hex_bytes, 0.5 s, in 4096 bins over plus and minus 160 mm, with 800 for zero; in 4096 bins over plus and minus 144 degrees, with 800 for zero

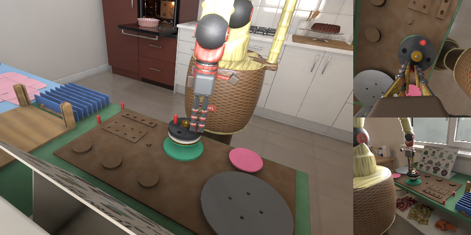R 93 358 541, 0 100 0, 15 0 99, 13. Camera 483, 4 53 85, 100 -7 0

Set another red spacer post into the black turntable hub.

7F67FE764800800800D72
